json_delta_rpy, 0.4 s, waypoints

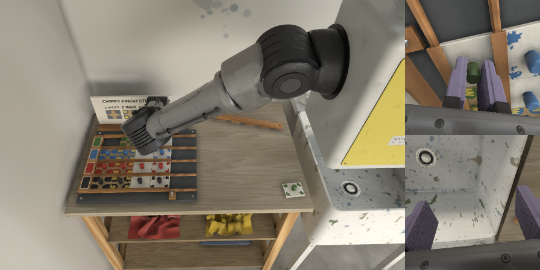R 221 -185 1028, -2 14 -99, -24 96 13, 94. L 382 533 860, 0 0 -100, -91 42 0, 16. Base. Camera -408 394 1743, 67 -2 -74, -2 -100 0

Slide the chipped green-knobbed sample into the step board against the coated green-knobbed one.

{"right": {"position": {"x": 0.0, "y": 0.0, "z": 0.1}}, "left": {"position": {"x": 0.0, "y": -0.6, "z": -1.0}, "rotation": {"roll": 0.2, "pitch": 0.0, "yaw": 0.0}, "grip": 0.30}, "base": {"forward": 0.0, "left": -0.1, "turn_left": 0.0}}
